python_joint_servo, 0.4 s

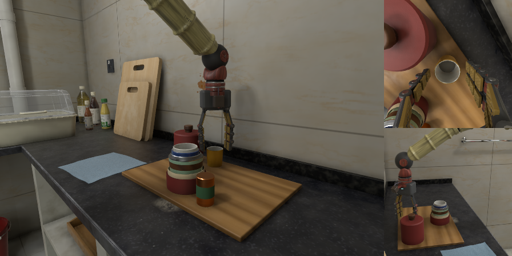R joints 9 57 15 52 0 55 119, 807 -123 84, 1 -1 -100, 79 -61 1, 75. Torso joints 258. Camera 222 -541 281, 73 65 -19, 66 -75 -1
arm.servo_j([0.156, 0.986, 0.270, 0.909, -0.008, 0.962, 2.082])
arm.gripper.move(0.075)
torso.move(0.258)

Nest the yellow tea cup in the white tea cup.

arm.servo_j([0.155, 0.988, 0.269, 0.908, -0.008, 0.964, 2.082])
arm.gripper.move(0.050)
